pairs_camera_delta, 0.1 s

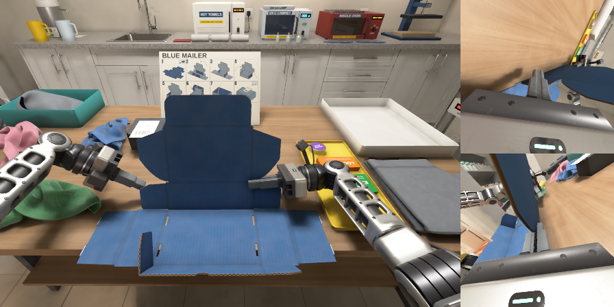R 58 76 567, -99 10 3, 0 -30 95, 3. L -241 83 592, 79 46 41, 61 -65 -45, 0. Base. Camera 1270, 0 -80 -59

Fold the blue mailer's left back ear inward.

R: position x=+1 y=+1 z=+1 rotation rx=+0.4 ry=+0.1 rz=+0.1 grip=-3 | L: position x=+22 y=+15 z=+17 rotation rx=+1.0 ry=+0.9 rz=+1.3 grip=+1 | base forward=+0 left=+0 turn_left=+0.0
